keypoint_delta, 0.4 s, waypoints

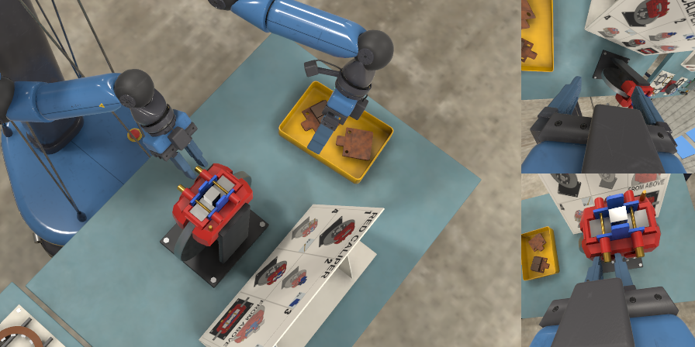R -80 1455 576, 50 77 -41, -64 0 -77, 25. L 184 1412 639, -34 86 -38, -35 -49 -80, 94. Base. Camera 1716, 4 93 36, 100 -4 0

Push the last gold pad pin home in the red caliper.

R497479501504500504498499497 L500500501500499499500499499 B500500500
